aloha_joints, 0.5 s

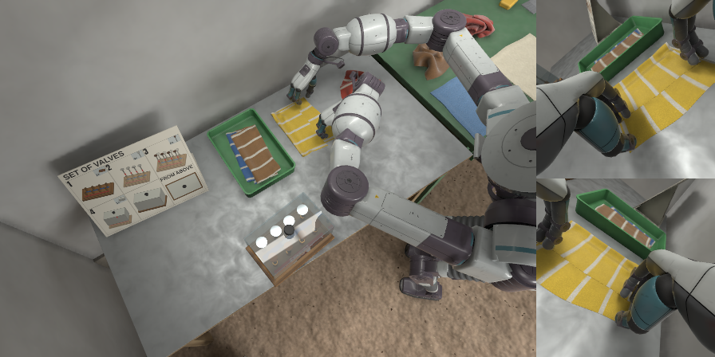R joints 116 66 -81 90 105 -58 -31, 800 -384 43, -1 0 -100, 64 76 0, 27, tips 22 34 153, 30 82 154, 6 82 154. L joints 131 -6 -99 91 69 -107 133, 657 -254 43, -1 0 -100, -79 -62 0, 32, tips 21 -32 153, 30 -84 155, 6 -84 155. Torso joints 290. Base. Camera 611 542 1268, 17 -39 -91, -96 -27 -6
[2.283, -0.101, -1.723, 1.595, 1.202, -1.865, 2.316, 0.27, 0.021, -0.032, 0.153, 0.030, -0.084, 0.155, 0.006, -0.084, 0.155, 2.030, 1.143, -1.416, 1.564, 1.827, -1.011, -0.545, 0.23, 0.022, 0.034, 0.153, 0.030, 0.082, 0.154, 0.006, 0.082, 0.154, 0.290, 0.000, 0.000, 0.000]

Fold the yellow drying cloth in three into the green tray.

[2.243, -0.098, -1.716, 1.594, 1.162, -1.876, 2.314, 0.27, 0.021, -0.032, 0.153, 0.030, -0.084, 0.155, 0.006, -0.084, 0.155, 2.009, 1.138, -1.418, 1.559, 1.821, -0.991, -0.552, 0.23, 0.021, 0.034, 0.153, 0.030, 0.082, 0.155, 0.006, 0.082, 0.154, 0.291, 0.000, 0.000, 0.000]
